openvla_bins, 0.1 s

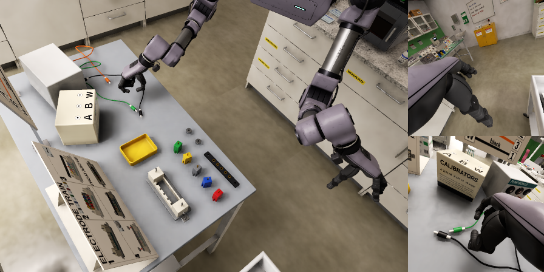R -297 -184 1245, -9 74 67, -98 5 -20, 13, tips 15 27 108, 23 66 109, 5 44 74, -11 40 66, -27 38 59. L 407 148 811, -5 78 62, -96 -20 18, 96, tips 15 12 123, 26 -105 124, 5 -106 125, -16 -106 122, -40 -102 103. Base. Camera 1012, 13 -57 -81

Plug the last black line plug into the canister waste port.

131 135 134 130 125 124 34 128 128 128 128 128 128 128 128 128 128 128 128 128 128 128 128 128 128 128 128 128 255 128 128 128 128 128 128 128 128 128 128 128 128 128 128 128 128 128 128
